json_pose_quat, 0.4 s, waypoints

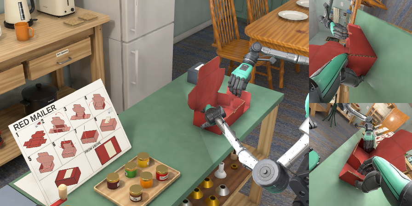R 506 -179 882, 1 18 -98, 7 98 18, 25, tips 15 27 124, 21 67 125, 4 67 125, -12 68 121, -28 70 109. L 547 100 837, 59 -12 -80, 3 99 -12, 5, tips 12 -37 123, 21 -56 123, 5 -58 124, -13 -60 121, -27 -62 109. Base. Camera -76 1454 1805, 47 -72 -50, -83 -55 1
{"right": {"position": [0.506, -0.179, 0.882], "rotation": [0.001, 0.035, 0.995, 0.090], "gripper": 0.025, "thumb": [0.015, 0.027, 0.124], "index": [0.021, 0.067, 0.125], "middle": [0.004, 0.067, 0.125], "ring": [-0.012, 0.068, 0.121], "little": [-0.028, 0.070, 0.109]}, "left": {"position": [0.547, 0.100, 0.837], "rotation": [0.313, -0.003, 0.948, -0.063], "gripper": 0.005, "thumb": [0.012, -0.037, 0.123], "index": [0.021, -0.056, 0.123], "middle": [0.005, -0.058, 0.124], "ring": [-0.013, -0.060, 0.121], "little": [-0.027, -0.062, 0.109]}, "base": [0.000, 0.000, 0.000]}

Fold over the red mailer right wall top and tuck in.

{"right": {"position": [0.508, -0.179, 0.880], "rotation": [0.000, 0.035, 0.995, 0.090], "gripper": 0.021, "index": [0.021, 0.063, 0.125], "middle": [0.004, 0.063, 0.125], "ring": [-0.012, 0.065, 0.121], "little": [-0.028, 0.066, 0.109]}, "left": {"position": [0.548, 0.101, 0.822], "rotation": [0.311, -0.001, 0.949, -0.058], "gripper": 0.000, "thumb": [0.016, -0.052, 0.118], "index": [0.021, -0.053, 0.122], "middle": [0.005, -0.056, 0.123], "ring": [-0.012, -0.058, 0.120]}}
